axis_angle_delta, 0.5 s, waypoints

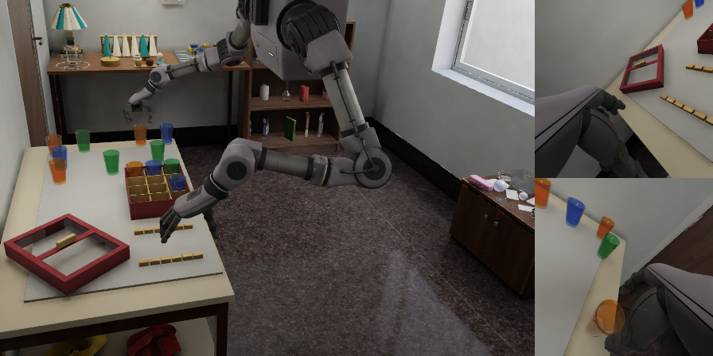R 384 -696 110, -1 0 -100, 97 -26 -1, 67, tips 15 6 124, 24 88 125, 5 88 125, -11 40 66, -27 38 60. L 349 320 193, 0 0 -100, -96 28 0, 96, tips 15 12 123, 26 -105 124, 5 -106 125, -16 -106 122, -40 -102 103. Base. Camera 524 1326 862, -30 -84 -45, -95 31 6

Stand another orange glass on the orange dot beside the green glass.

right position: 0.2 0.5 -2.0; rotation: 0.00 -0.73 -0.68 0.3; gripper: 5.6; thumb: 0.0 0.7 0.0; index: -0.1 -0.7 0.0; middle: 0.0 -0.6 0.0; ring: 0.0 0.0 0.0; little: 0.0 0.0 0.0
left position: 0.0 0.0 0.0
base: 0.0 0.0 0.0
